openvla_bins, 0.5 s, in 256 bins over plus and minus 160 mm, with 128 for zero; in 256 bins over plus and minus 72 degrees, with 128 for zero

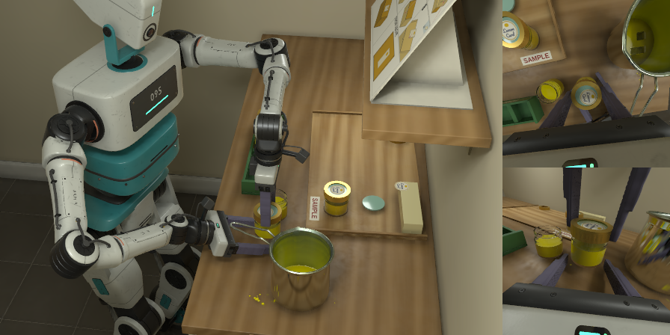R 46 182 1832, 91 11 40, 27 59 -76, 88. L 43 111 1778, 1 79 61, -17 60 -78, 70. Base. Camera 1290, -1 -79 -61

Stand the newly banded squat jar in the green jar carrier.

105 124 117 128 128 128 175 126 62 137 128 114 117 121 128 128 128
